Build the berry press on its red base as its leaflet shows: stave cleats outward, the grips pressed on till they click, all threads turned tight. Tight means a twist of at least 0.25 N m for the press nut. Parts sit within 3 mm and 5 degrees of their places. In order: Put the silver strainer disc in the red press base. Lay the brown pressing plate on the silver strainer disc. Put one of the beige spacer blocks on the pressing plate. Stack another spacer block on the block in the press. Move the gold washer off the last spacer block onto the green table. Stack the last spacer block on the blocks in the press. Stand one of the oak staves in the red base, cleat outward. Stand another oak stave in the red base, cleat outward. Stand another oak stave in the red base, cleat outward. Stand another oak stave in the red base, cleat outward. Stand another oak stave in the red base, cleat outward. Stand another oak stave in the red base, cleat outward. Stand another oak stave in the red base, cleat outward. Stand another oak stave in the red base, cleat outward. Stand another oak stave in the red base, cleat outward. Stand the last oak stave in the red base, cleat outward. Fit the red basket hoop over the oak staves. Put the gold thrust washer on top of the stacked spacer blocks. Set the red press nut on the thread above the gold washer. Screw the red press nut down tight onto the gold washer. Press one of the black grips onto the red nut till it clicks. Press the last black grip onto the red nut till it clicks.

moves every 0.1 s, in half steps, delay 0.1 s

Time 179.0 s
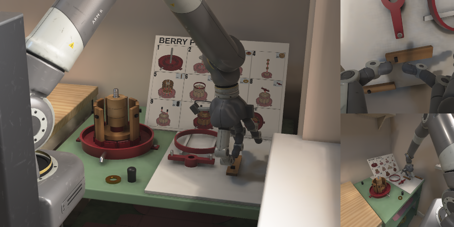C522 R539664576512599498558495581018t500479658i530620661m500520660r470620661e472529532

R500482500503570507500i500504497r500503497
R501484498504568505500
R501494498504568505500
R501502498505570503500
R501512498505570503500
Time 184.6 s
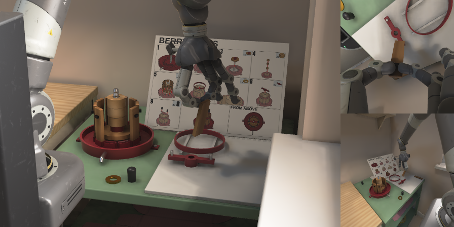C522 R514629584511599491569498573005t500484658i530596676m500512660r470595676e448514525

R439490520493444496500
R439490520494444494500
R439490520497444493500
R439494520497444493500
R439496520497444493500
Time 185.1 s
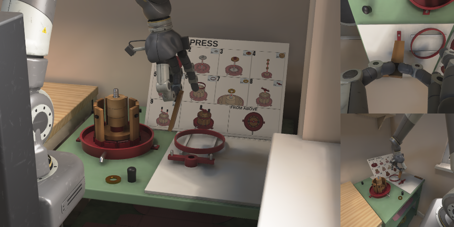C522 R497626589521598496521500598005t500484658i530596676m500512660r470595676e439510518

R439496520500444493500
R438498519500444493500
R439500517501444494500
R439502520501444494500
R439502520502444492500
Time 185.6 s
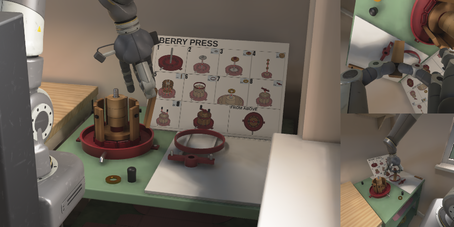C522 R480626595527596509466500594005t500484658i530596676m500512660r470595676e432507510

R440504518504444493500
R440508518506444494500
R441510516505442496500
R443514517505442496500
R446518516508444495500
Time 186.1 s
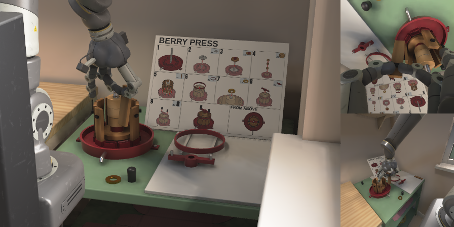C522 R464629600523593527422501562005t500484658i530596676m500512660r470595676e428505504

R451528515507444497500
R460536513507446497500
R479542520505462499500
R495544527504480500500
R505546531502492501500
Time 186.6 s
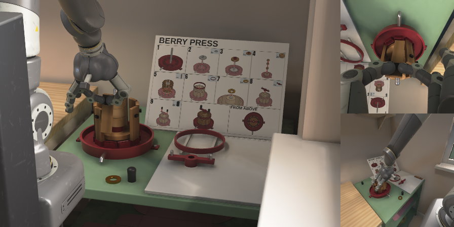C522 R455638606512591539404501527005t500484658i530596676m500512660r470595676e430507509

R505542526
R502524515
hold
R501500498
hold
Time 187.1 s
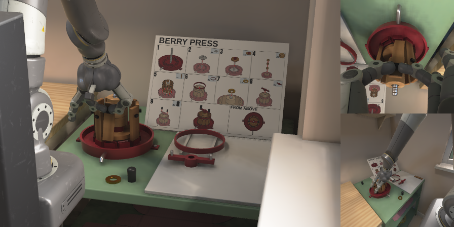C522 R456644609511591539403501526005t500484658i530596676m500512660r470595676e433509516

hold
hold
R498500499500502496500
R499500502498504492500
R497498501497504489500
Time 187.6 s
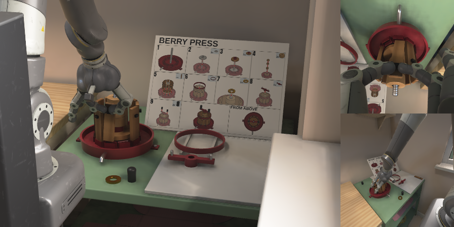C522 R456644609515591539404504527005t500484658i530596676m500512660r470595676e431509517

R500498500499504490500
R500498500499502495500t500506496i500499500m500494497
hold
hold
hold
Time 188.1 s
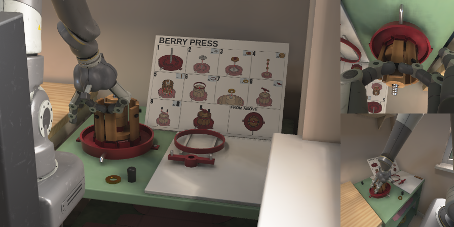C522 R456644610519591537405508529005t500484658i530595676m500512660r470595676e428509518

R501500498501498505500
R503500499503496511500
R505502499502496508500
R502506501
R497510501
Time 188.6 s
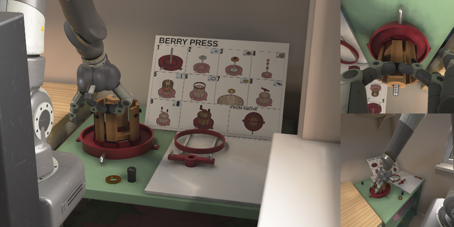C522 R456645609514591539404503527005t500484658i530595676m500512660r470595676e432509517

R498512499
R499512497502500501500
R500512496
R502514497
R502518497
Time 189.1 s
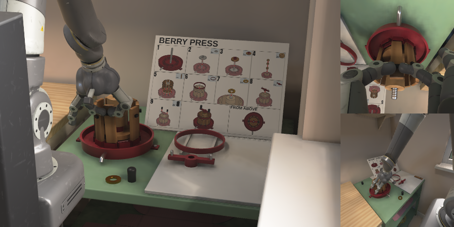C522 R456647609513591540404503526005t500485657i530595676m500513660r470595676e432509519

R500518496
R499516497
Rt500502500m500495498
R501502498t500502500
Rt500502502i500530481m500499502r500530481
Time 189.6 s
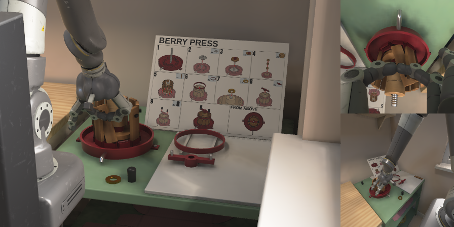C522 R456650608513591540404503527000t500488656i530595676m500508658r470595676e432510521

Rt500503502
Rt500499501m500500501
Rt500501499i500504496m500496498r500505496
R500498500i500499501r500499501
R497482493t500500499i500499500m500499499r500499501
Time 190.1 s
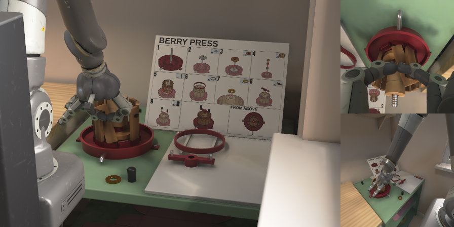C522 R456650608513591539404503527000t500488658i530622659m500508660r470623658e432510521

R496464488500502500500t500496500i500501499m500505500r500501499
R495450490500512500500t500493500i500502498m500509500r500502498
R493444496498526499500i500503497
R491452507496538500500i500505496r500503497
R492464514496548500500
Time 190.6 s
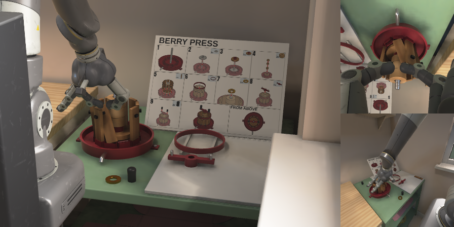C522 R454637607520591536410503543012t500482658i530620661m500516660r470622659e427507511

R495468520497552498500
R494468522497552498500i500504496
R492470521496552500500i500503497
R494472522496552500500
R494472522496550500500
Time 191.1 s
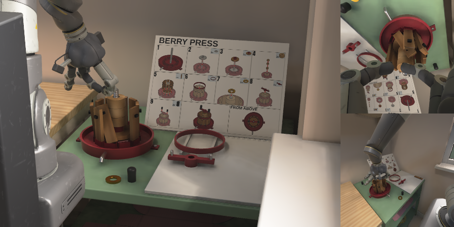C522 R453629612534592519441505581013t500481657i530622659m500517660r470622659e423508518

R493472524496550500500
R493474524497552501500
R493476526496550502500
R493478526496550502500
R494484529497550501500
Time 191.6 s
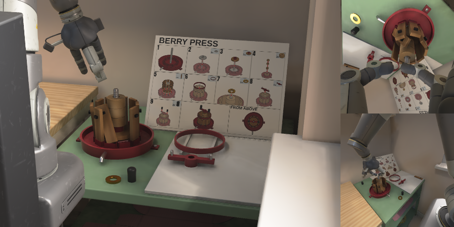C522 R451622618537593498487508599013t500481657i530622659m500517660r470622659e421513531

R493496531497550501500
R493506526498548503500
R497508517499528502500
R500502504500508500500
R501498498500500500500
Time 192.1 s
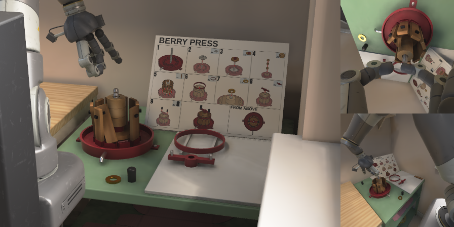C522 R449622623533593485519509598013t500481657i530622659m500517660r470622659e420520542

hold
R500502500
R498510499e503510499
R500524500e503526499
R502540501e500540500
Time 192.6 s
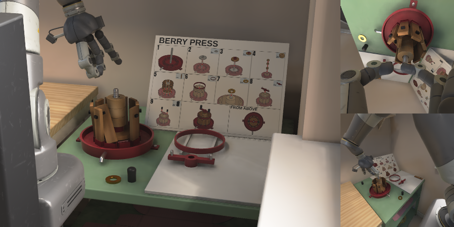C522 R449624623533593485519509598013t500481657i530622659m500517660r470622659e420522542

R500550500e499544502
R498552499e500544504
R500544500e499542502
R500538500e500540500
R500530500e500538496
